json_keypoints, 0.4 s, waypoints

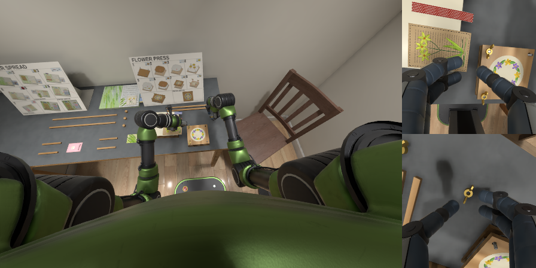R 555 -113 39, 3 1 -100, -84 -54 -3, 25, tips 0 -22 146, 12 20 147, -12 20 147. L 449 91 119, 31 -11 -95, 0 -99 12, 18, tips 0 18 146, 12 -17 146, -12 -17 147. Base. Camera 93 -5 781, 41 -4 -91, -9 -100 0
{"right": {"points": [551.2, -114.3, 159.2, 573.5, -101.2, 39.8, 535.7, -125.7, 38.6], "thumb": [0.0, -21.9, 145.6], "index": [11.5, 20.3, 146.9], "middle": [-11.5, 20.1, 147.0]}, "left": {"points": [411.9, 103.9, 232.6, 448.6, 71.6, 121.4, 448.7, 109.5, 116.9], "thumb": [0.0, 18.4, 145.8], "index": [11.5, -16.9, 146.3], "middle": [-11.5, -16.9, 146.6]}, "base": [0.0, 0.0, 0.000]}

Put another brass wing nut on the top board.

{"right": {"points": [556.2, -113.9, 141.2, 575.1, -101.7, 21.3, 538.2, -125.6, 21.1], "thumb": [0.0, -21.6, 144.9], "index": [11.5, 20.4, 146.3], "middle": [-11.5, 20.0, 147.1]}, "left": {"points": [430.3, 128.0, 248.2, 483.9, 95.0, 144.3, 481.5, 132.4, 138.1], "thumb": [0.0, 18.5, 145.8], "index": [11.5, -16.8, 147.1], "middle": [-11.5, -17.0, 146.6]}, "base": [0.0, -0.3, 0.000]}
